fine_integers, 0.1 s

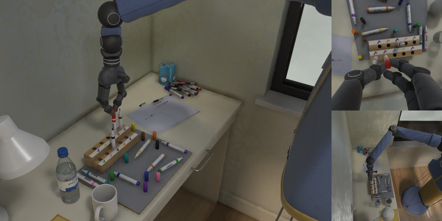R 853 -217 183, -3 10 -99, 23 97 9, 0, tips 0 -12 177, 15 16 179, -15 2 175. Base. Camera 151 670 922, 39 -74 -56, -87 -48 3
85263,-21738,18279,-3617,-30776,-1517,0,0,-1182,17664,1517,1600,17862,-1517,239,17472,0,0,0

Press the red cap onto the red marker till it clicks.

85294,-21740,17699,-3614,-30788,-1522,0,0,-382,17364,1517,200,17362,-1517,61,17385,2,1,-1
